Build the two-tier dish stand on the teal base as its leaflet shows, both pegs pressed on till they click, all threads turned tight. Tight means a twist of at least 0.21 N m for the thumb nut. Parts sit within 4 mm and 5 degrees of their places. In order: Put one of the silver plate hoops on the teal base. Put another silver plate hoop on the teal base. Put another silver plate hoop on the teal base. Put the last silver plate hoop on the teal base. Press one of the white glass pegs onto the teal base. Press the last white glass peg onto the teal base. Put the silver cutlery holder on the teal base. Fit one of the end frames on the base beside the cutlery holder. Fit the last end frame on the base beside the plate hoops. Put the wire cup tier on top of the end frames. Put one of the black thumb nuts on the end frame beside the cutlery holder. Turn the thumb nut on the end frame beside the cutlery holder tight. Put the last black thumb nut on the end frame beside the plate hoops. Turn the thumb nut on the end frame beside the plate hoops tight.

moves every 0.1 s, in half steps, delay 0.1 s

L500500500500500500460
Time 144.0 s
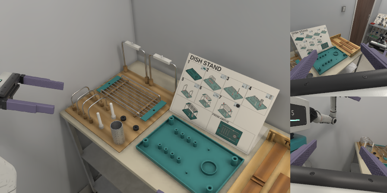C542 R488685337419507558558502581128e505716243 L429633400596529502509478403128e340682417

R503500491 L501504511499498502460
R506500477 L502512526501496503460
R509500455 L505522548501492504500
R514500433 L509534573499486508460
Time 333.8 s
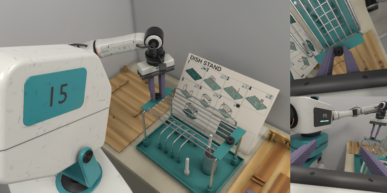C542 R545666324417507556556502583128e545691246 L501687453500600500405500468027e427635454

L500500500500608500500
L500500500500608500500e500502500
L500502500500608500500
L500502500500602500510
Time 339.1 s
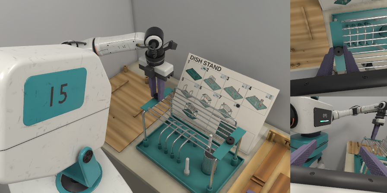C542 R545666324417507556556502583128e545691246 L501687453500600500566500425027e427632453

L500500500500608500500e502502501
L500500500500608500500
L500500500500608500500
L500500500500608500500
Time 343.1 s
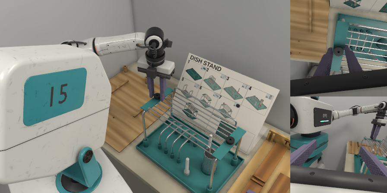C542 R545666324417507556556502583128e545691246 L501687453500600500594500465036e427632453

L500500500500392500500
L500500500500400500500
L500500500500438500500
hold
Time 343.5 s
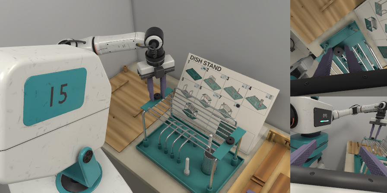C542 R545666324417507556556502583128e545691246 L501687453500600500592500539036e426630453

hold
L500500500500500500465
hold
hold
hold
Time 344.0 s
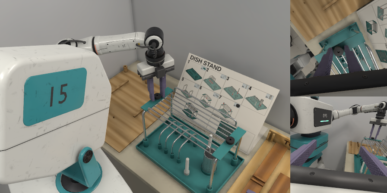C542 R545666324417507556556502583128e545691246 L501687453500600500591500542027e426630452

hold
hold
L500500500500546500500
L500500500500592500500e502502501
L500500500500608500500
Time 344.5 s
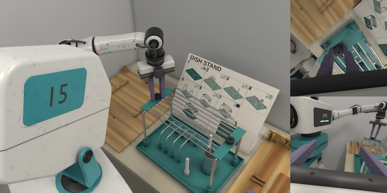C542 R545666324417507556556502583128e545691246 L501687453500600500598500519027e426630453

L500500500500608500500
L500500500500608500500
L500500500500608500500
L500500500500608500500e502504501
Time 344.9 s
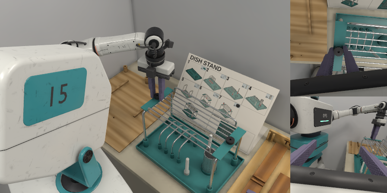C542 R545666324417507556556502583128e545691246 L501687453500600500580500440027e427632453

L500500500500608500500
L500500500500608500500
L500500500500608500500
L500500500500608500500
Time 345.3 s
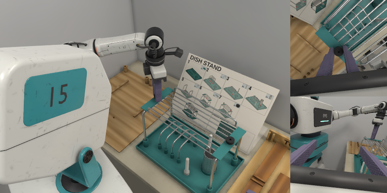C542 R545666324417507556556502583128e545691246 L501687453500600500510500401027e427633453

L500500500500608500500e502502501
L500500500500608500500
L500500500500608500500
L500500500500608500500
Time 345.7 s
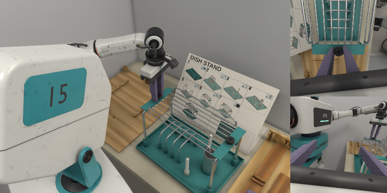C542 R545666324417507556556502583128e545691246 L501687453500600500433500425027e427635454

L500500500500608500500
L500500500500608500500e500502500
L500500500500608500500
L500500500500608500500
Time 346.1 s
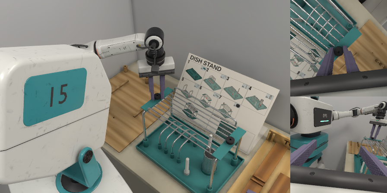C542 R545666324417507556556502583128e545691246 L501687453500600500400500499027e428636454

L500500500500608500500
L500500500500608500500e502502501
L500500500500602500510
L500500500500562500508
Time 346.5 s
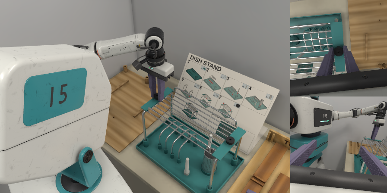C542 R545666324417507556556502583128e545691246 L501687453500600500431500573027e428637454

L500500500500520500500
hold
L500500500500492500500
L500502500500454500500
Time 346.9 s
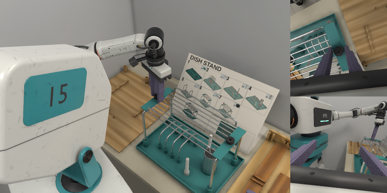C542 R545666324417507556556502583128e545691246 L501687453500600500445500584035e428638454

L500500500500414500500
L500500500500396500500e496492499
L500500500500392500500
L500500500500392500500
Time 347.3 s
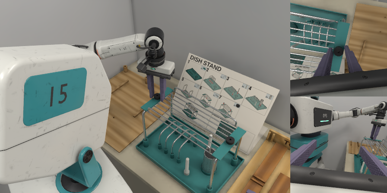C542 R545666324417507556556502583128e545691246 L501687453500600500406500534035e428637454

L500500500500392500500
L500500500498392499500e496490499
L500500500501392498500
L500500500500392500500
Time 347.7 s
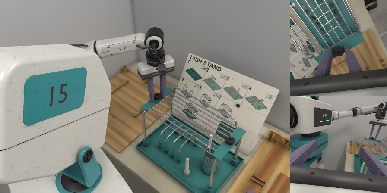C542 R545666324417507556556502583128e545691246 L501687453500600500412500453035e428636454

L500500500500392500500
L500500500500392500500
L500500500500392500500e497488497
L500500500500392500500
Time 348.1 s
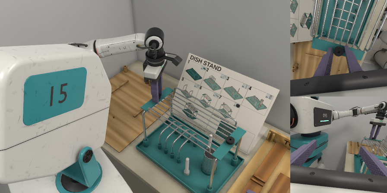C542 R545666324417507556556502583128e545691246 L501688453500600500475500403035e427635454

L500498500500392500500
L500500500500392500500
L500500500500392500500
L500500500500392500500
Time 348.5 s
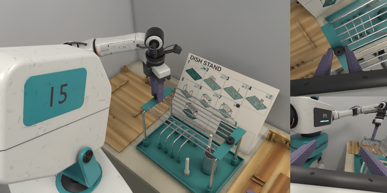C542 R545666324417507556556502583128e545691246 L501687453500600500555500417035e427633453

L500500500500392500500e497488497
L500500500500392500500
L500500500502392501500
L500500500500392500500
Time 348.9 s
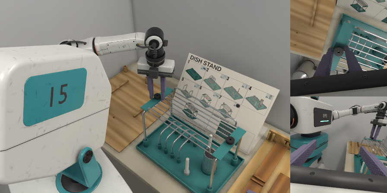C542 R545666324417507556556502583128e545691246 L501687453500600500599500485035e427631453

L500500500500400500500
L499500502500438500500
L500500500500478500500
L500500500
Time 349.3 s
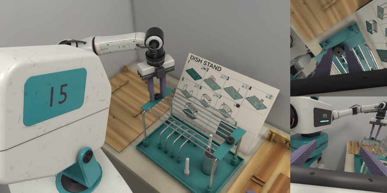C542 R545666324417507556556502583128e545691246 L501687453500600500591500542035e427630453

L500500500500502500465
hold
hold
hold
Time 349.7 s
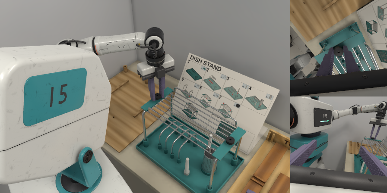C542 R545666324417507556556502583128e545691246 L501687453500600500591500542027e427630453

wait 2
L500500500500546500500e498496499
L500500500500592500500
L500500500500606500500
L500500500500608500500
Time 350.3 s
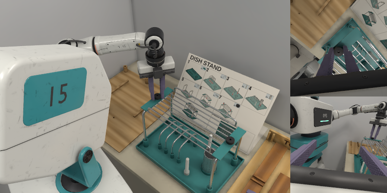C542 R545666324417507556556502583128e545691246 L501687453500600500600500509027e427630453

L500500500500608500500
L500500500500608500500
L500500500500608500500e502504501
L500500500500608500500
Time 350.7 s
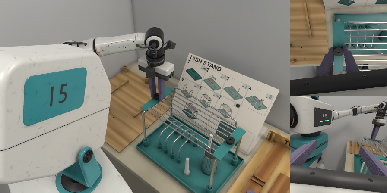C542 R545666324417507556556502583128e545691246 L501687453500600500574500432027e427633453

L500500500500608500500
L500500500500608500500
L500500500500608500500e497504501
L499502502500608500500
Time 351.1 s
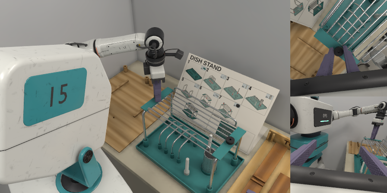C542 R545666324417507556556502583128e545691246 L501687453500600500500500400027e427634454

L499502502500608500500
L499502502500608500500
L499502502500608500500
L499502502500608500500e500502500
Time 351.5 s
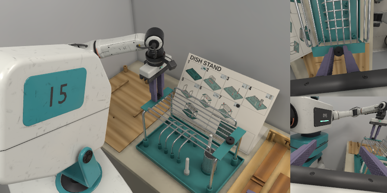C542 R545666324417507556556502583128e545691246 L501687453500600500426500433027e428636454

L499502502500608500500
L499502502500608500500
L499502502500608500500
L499502502500608500500
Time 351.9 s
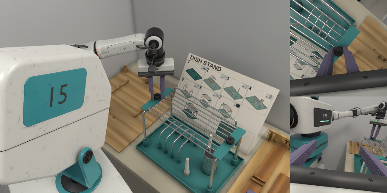C542 R545666324417507556556502583128e545691246 L501687453500600500400500509027e428637454

L499502502500608500500e500500500
L500502500500602500500
L500500500502564501500
hold
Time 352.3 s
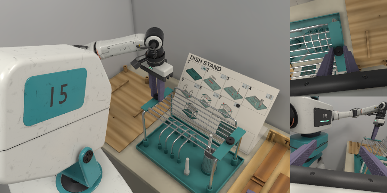C542 R545666324417507556556502583128e545691246 L501688453500600500437501578027e428638454

L498500499500506500500
hold
hold
L498500499500502500518
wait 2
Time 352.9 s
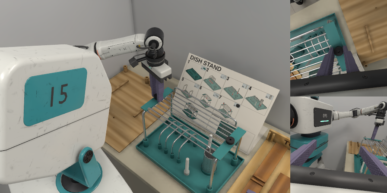C542 R545666324417507556556502583128e545691246 L501688453500600500445500584027e428638454

hold
hold
L502500501
hold
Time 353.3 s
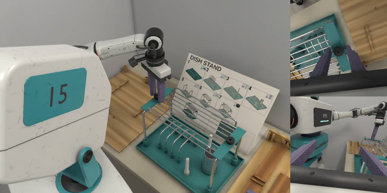C542 R545666324417507556556502583128e545691246 L501688453500600500446500584045e428638454

hold
hold
L500488500
L500472500
L501454498
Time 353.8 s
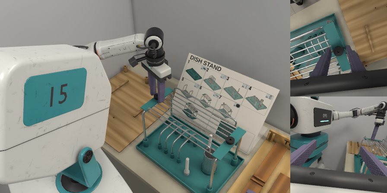C542 R545666324417507556556502583128e545691246 L501687453500600500446500584045e428638454

L499442497499500502526
L496430494e504454487
L491424490e498440482
L482430483e489442482
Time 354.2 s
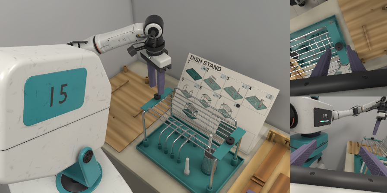C542 R545666324417507556556502583128e545691246 L501674452500600500446500584045e430631452

L478446478e480452483
L482462479e481464487
L487476487e488478492
L494490494
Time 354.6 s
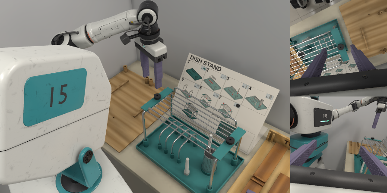C542 R545666324417507556556502583128e545691246 L497661448500600500446500584071e426620449

L499498497
hold
hold
hold
